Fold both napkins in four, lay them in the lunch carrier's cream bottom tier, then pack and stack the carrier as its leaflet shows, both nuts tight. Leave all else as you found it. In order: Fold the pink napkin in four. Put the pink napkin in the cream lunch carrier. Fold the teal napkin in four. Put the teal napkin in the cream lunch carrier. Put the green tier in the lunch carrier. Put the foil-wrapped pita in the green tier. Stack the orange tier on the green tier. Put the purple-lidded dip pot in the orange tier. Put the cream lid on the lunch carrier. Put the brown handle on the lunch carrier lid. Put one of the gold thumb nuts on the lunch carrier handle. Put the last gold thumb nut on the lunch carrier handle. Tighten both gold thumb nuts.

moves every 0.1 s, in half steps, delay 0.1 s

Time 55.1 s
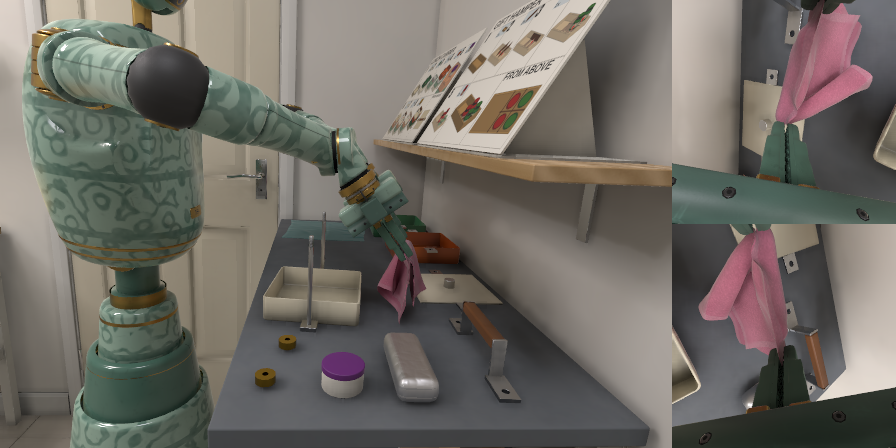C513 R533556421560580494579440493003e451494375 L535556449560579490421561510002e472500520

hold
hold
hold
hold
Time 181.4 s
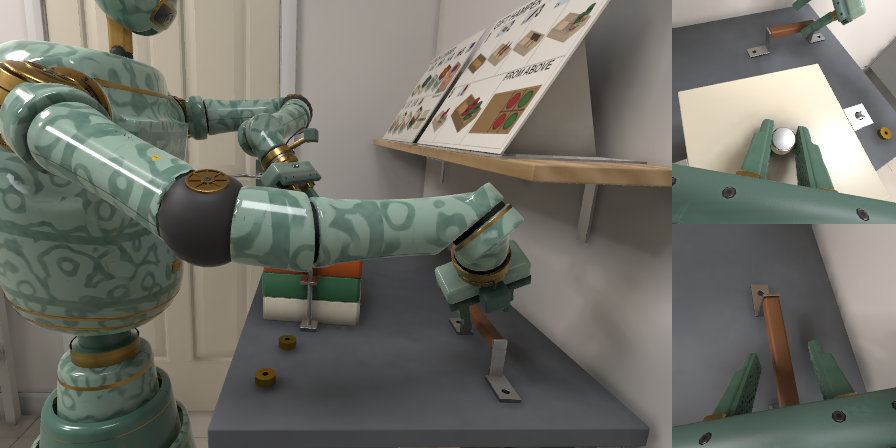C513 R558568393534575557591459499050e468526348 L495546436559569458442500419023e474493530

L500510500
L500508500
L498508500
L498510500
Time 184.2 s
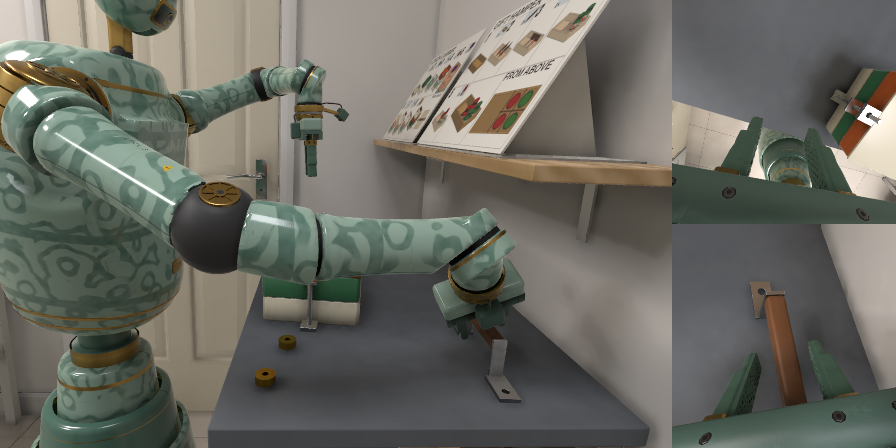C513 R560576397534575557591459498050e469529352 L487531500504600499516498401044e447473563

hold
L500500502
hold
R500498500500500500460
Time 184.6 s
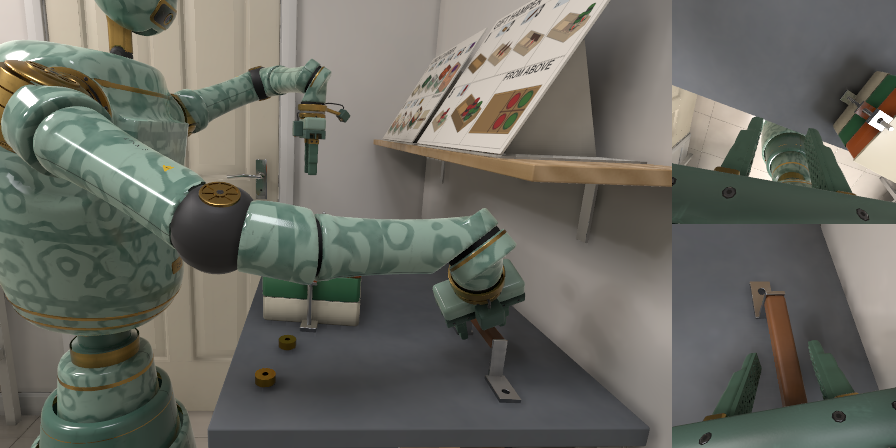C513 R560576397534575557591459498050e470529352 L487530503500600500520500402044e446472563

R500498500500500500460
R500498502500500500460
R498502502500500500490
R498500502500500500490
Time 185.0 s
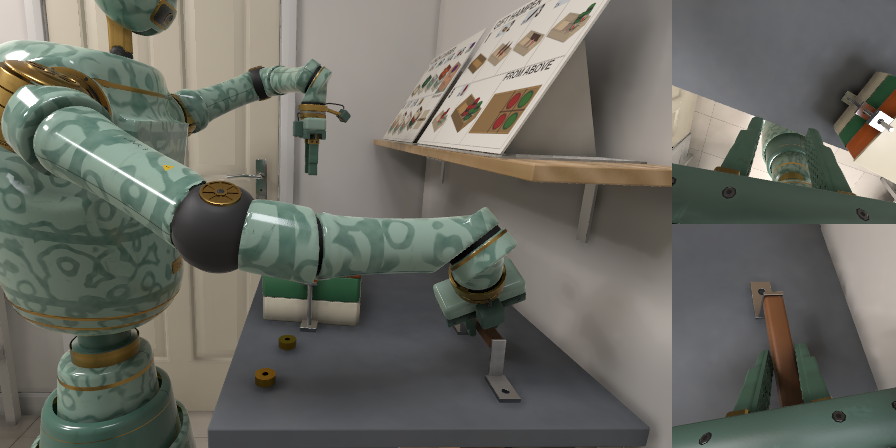C513 R560576397534575557591459498024e470529352 L487530503500600500520500402044e446472563

R498502500500500500490
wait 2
R498498500
R492482500e497488486
R480464499e487482467
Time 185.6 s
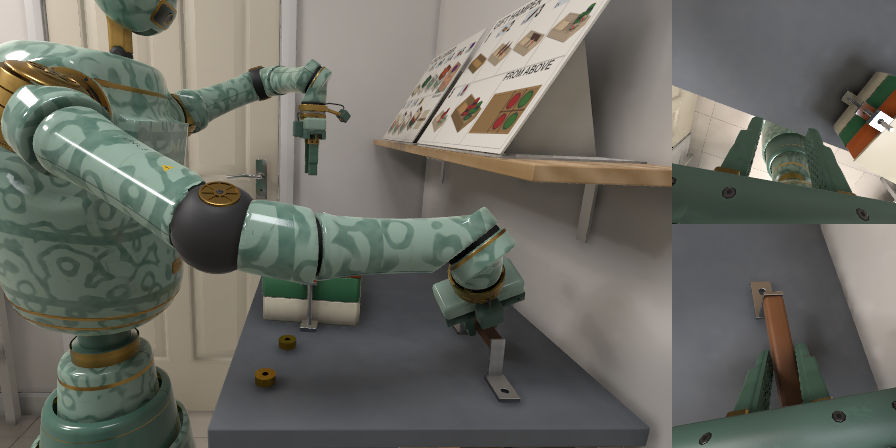C513 R559576397534575557591459499024e469529352 L487530503500600500520500402044e446472563

R446462496e463488434
R412476497
R394478496
R396466498502498502500
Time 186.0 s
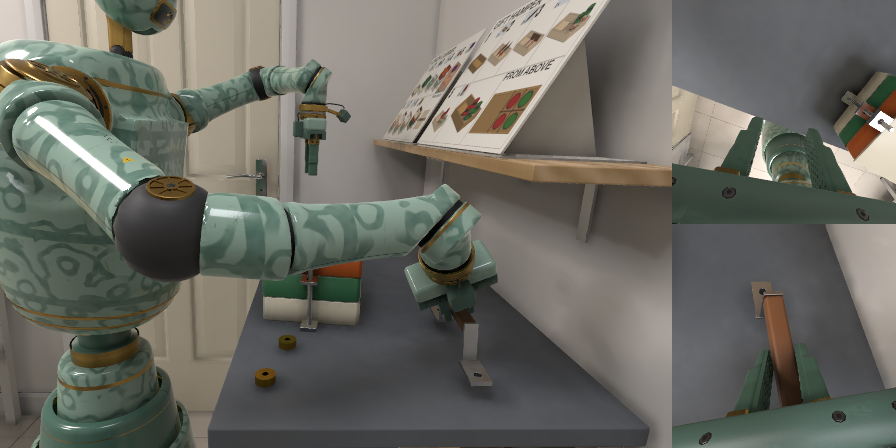C513 R547570396535575556591459498024e462527340 L487530503499600500520500402044e446472563

R420440501502500508500
R448414504501500514490
R466396507501500516490
R472392507501502516490
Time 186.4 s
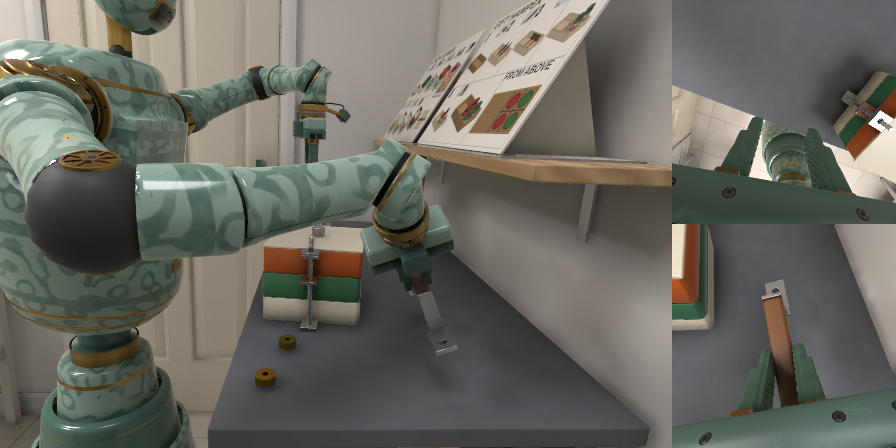C513 R532556396531577557593465497019e453521328 L487530503500600500520500402044e446472563

R474392509501502516500
R469396517501502516500
R461418534501502514500
R450444554501502514500
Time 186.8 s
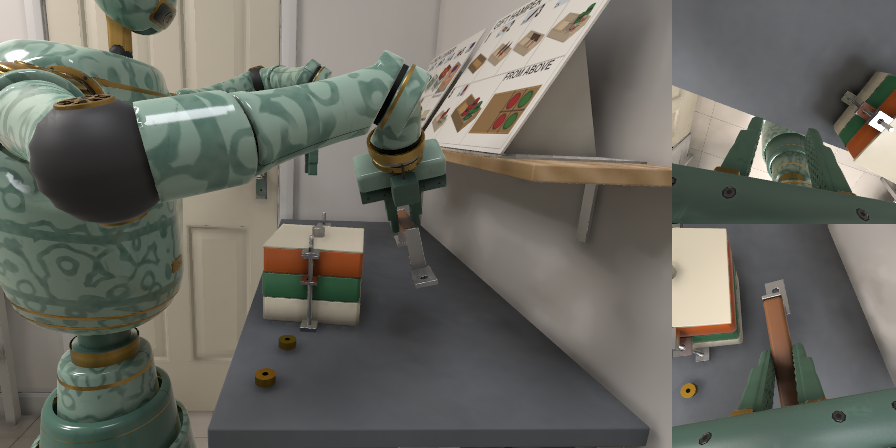C513 R526535399523579557597475495019e455511327 L487530503500600500520500402044e446472563

R445474568501502514500e518476513
R443490574501502514500
R443500576502500512500
R445500574502500512500
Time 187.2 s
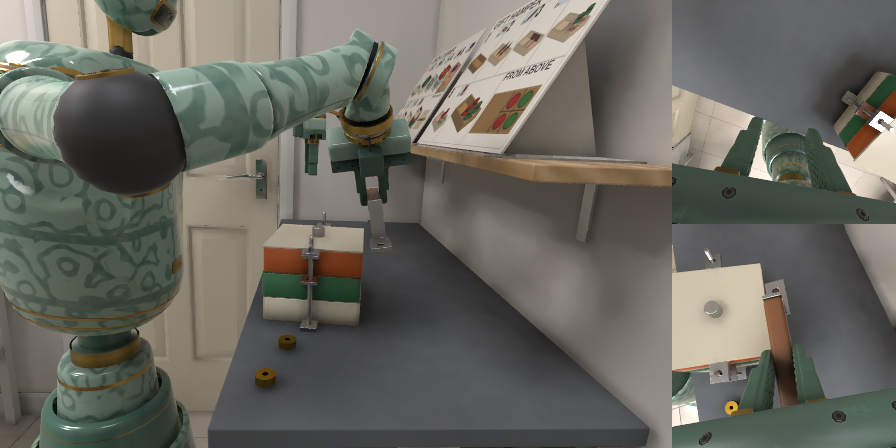C513 R515530413516581557599485493019e459506330 L487530503500600500520500402044e446473563

R443502574502502512500
R443500574502502512500
R443502574502502512500 L498500500
R447502572502502512500
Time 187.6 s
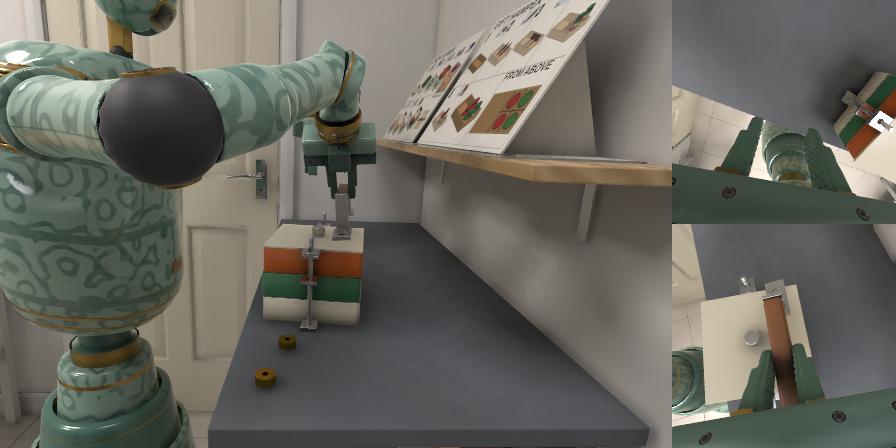C513 R503531429510582557599494492019e464505335 L487530503500600500520500402044e446472563

R458500556502500510500
R470500539502500506500
R483500519
hold
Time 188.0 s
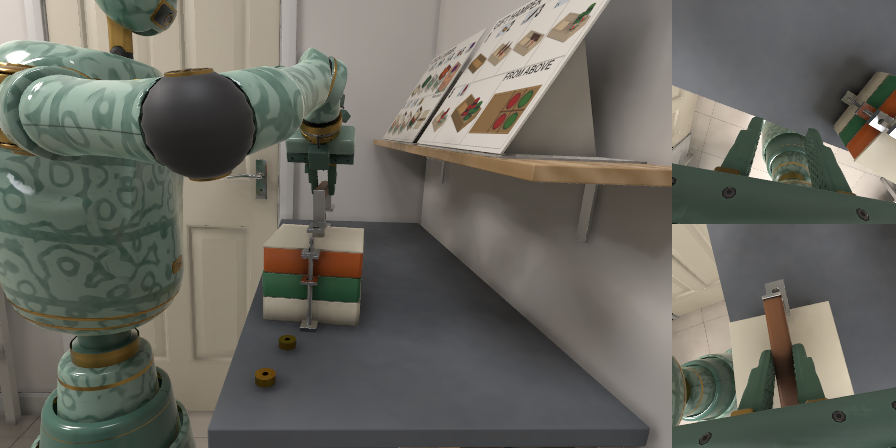C513 R495531440506582557600500491019e469504341 L487530503500600500520500402044e446472563

hold
hold
R498500500500500502500
R494502500498500504500
R494506500
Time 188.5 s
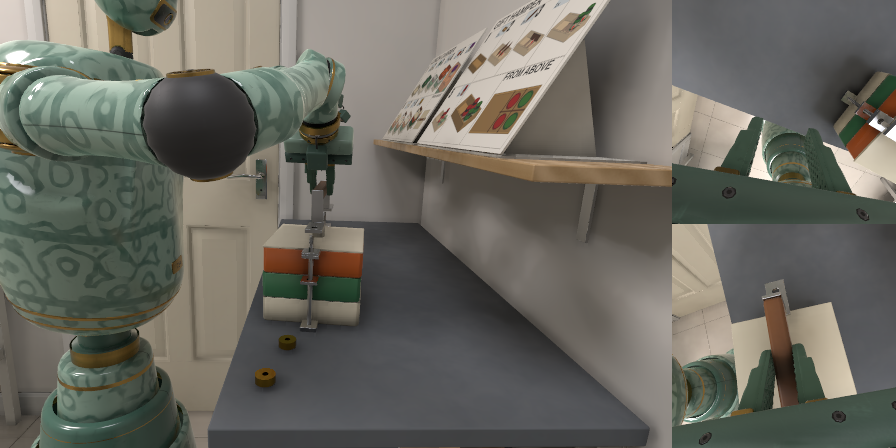C513 R495532440505582558600500491019e469504342 L487530503500600500520500402044e446472563

R496508500
R496510500
R498510500
R498510500
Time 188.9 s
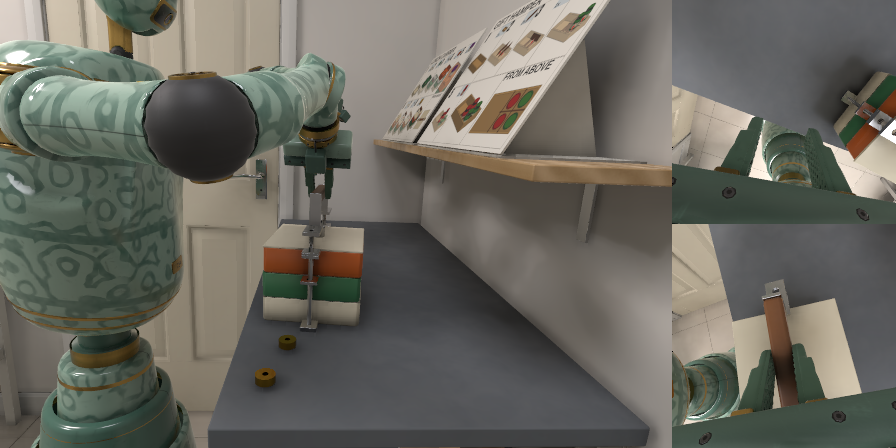C513 R494533440504582557600501491019e469504342 L487530503500600500520500402044e446473563

R498510500
R498510500
R500510500
R500510500
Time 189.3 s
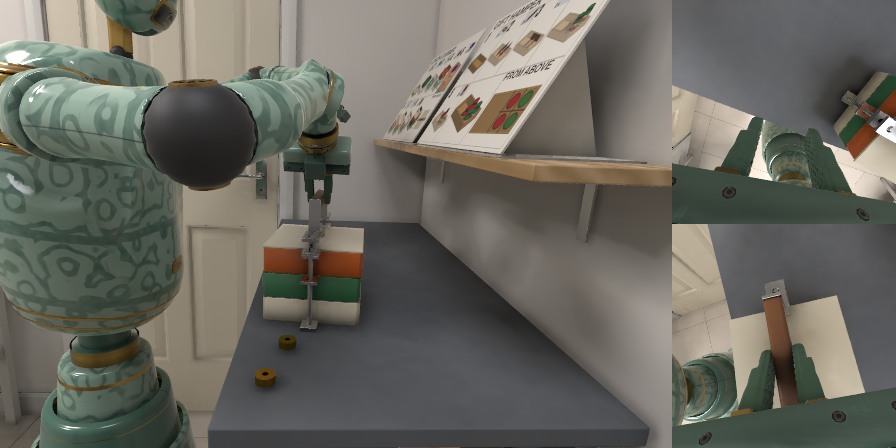C513 R494536440504582557600501491019e469506342 L487530503500600500520500402044e446473563

R500510500
R498510500
R498510498
R498510498
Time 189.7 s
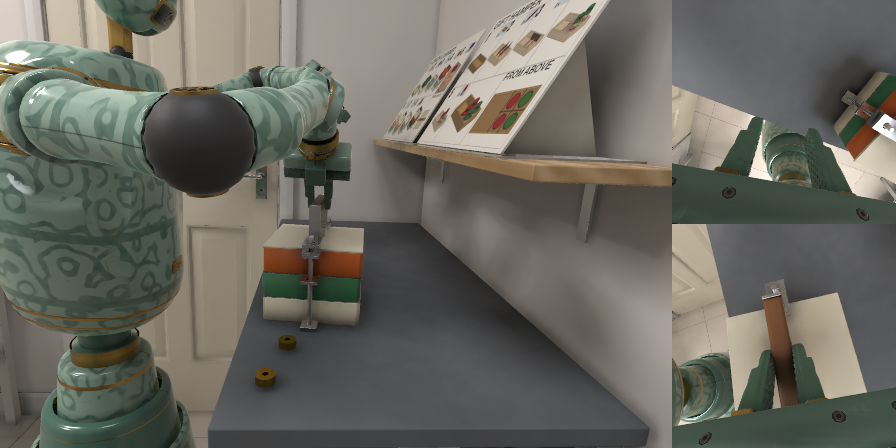C513 R494539440504582557600501491019e469507342 L487530503500600500520500402044e446473563

R500508500
R500504500
hold
hold
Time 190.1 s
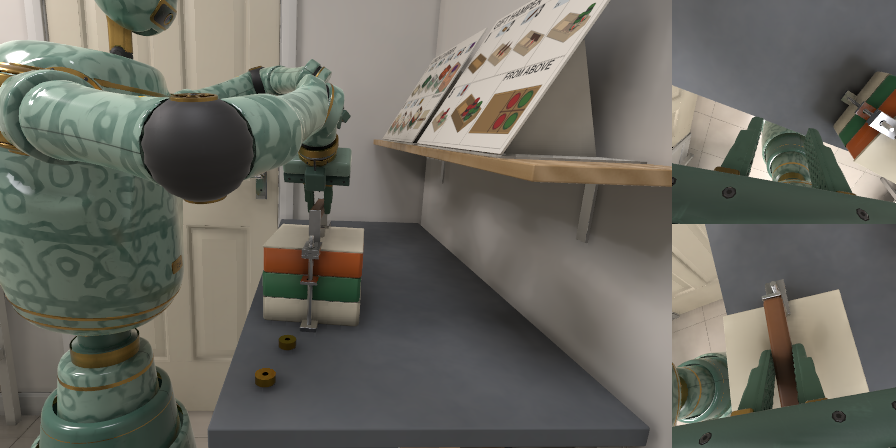C513 R494540440504582557600501491019e468509341 L487530503500600500520500402044e446473563

R498500500500500500527
hold
hold
hold
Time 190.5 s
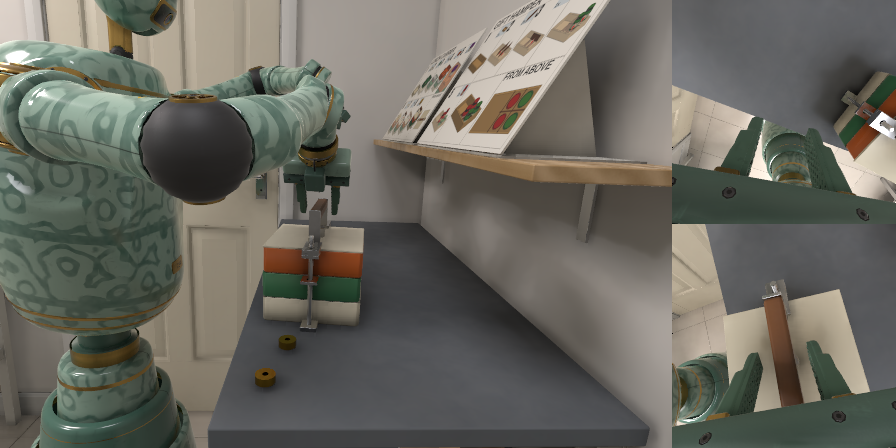C513 R494541440504582557600501491046e468509341 L487530503500600500520500402044e446473563

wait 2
R500494498
R498476494
R497458486498502500500
R493444468490504502500
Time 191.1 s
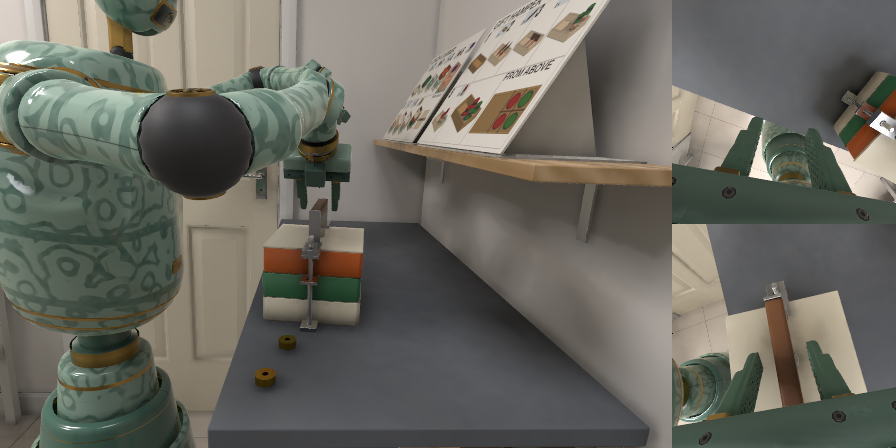C513 R494537439504582557600501491046e468508341 L487530503500600500520500402044e446473563

R488446445480506503500
R479472417466512507500
R472502397452516510500
R470522389443518512500
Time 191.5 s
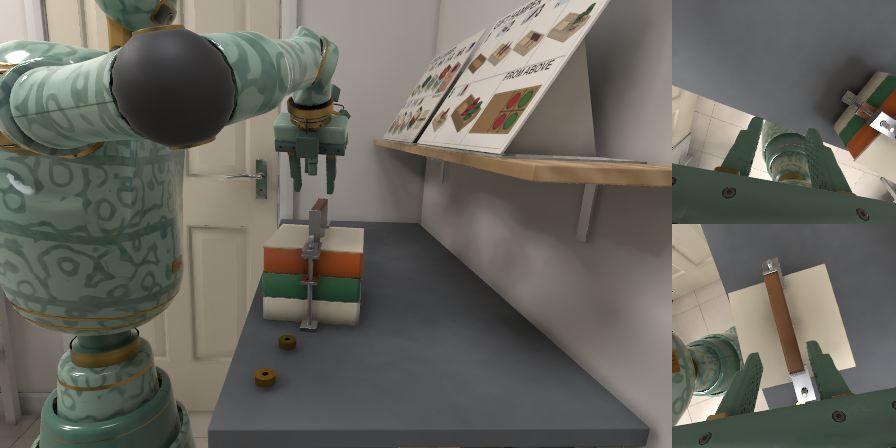C513 R491530426505591541599502483046e465497337 L487530503500600500520500402044e446473563

R472530395444518510500
R476542409452516508500
R481554425464512507500
R486570445478506505500
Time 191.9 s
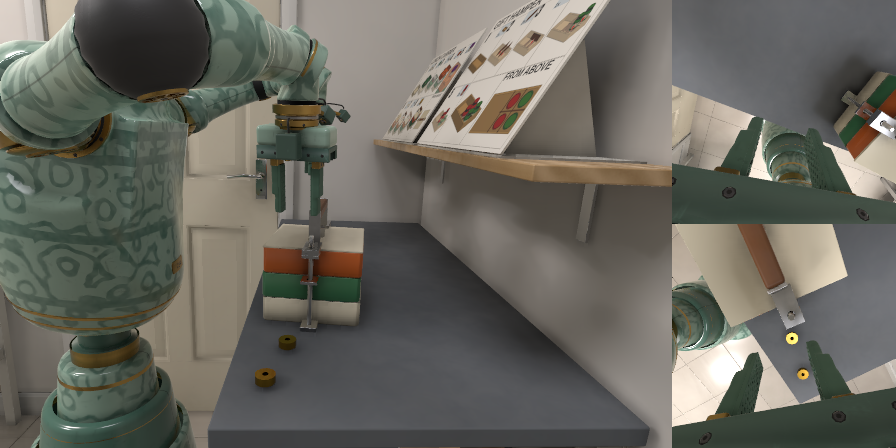C513 R486537405502600506596500471046e461488334 L487530503500600500520500402044e446473563

R491578464
R495584478
R497586486
R498586490
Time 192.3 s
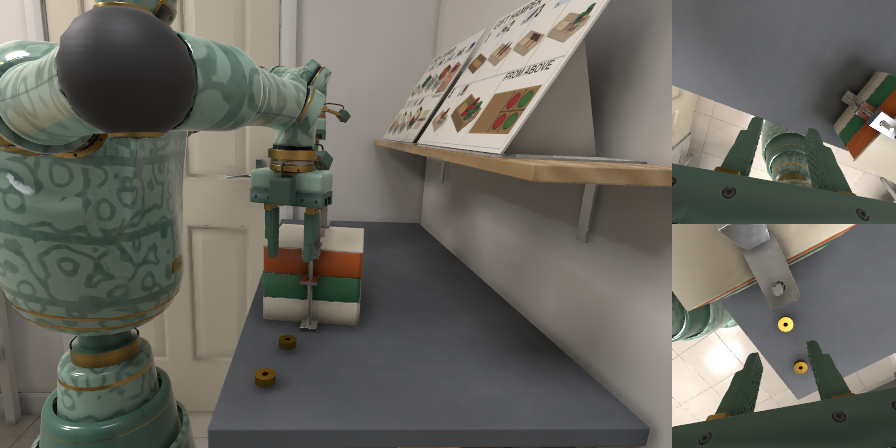C513 R484554398500600500595500469046e459495331 L487530503500600500520500402044e446473563

R498586492
R498586490
R498580492
R500564494
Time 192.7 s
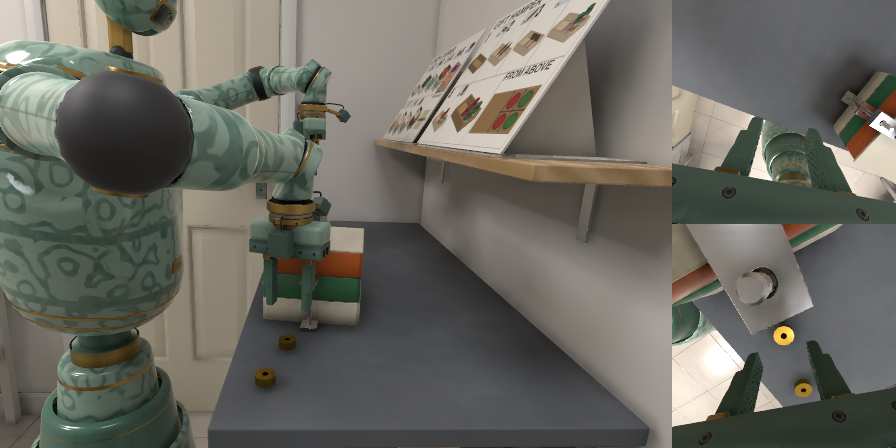C513 R484572396499600500595500469046e459506330 L487530503500600500520500402044e446473563

R500542496
R498520498
hold
hold
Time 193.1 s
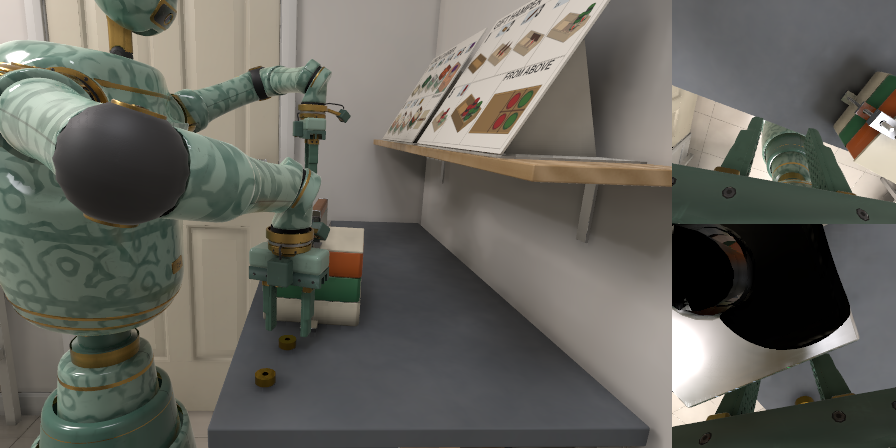C513 R484580396500600500595500469046e458512330 L487530503500600500520500402044e446473563

R500498500
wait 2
R498506502
R496520504500502500500
R496528504
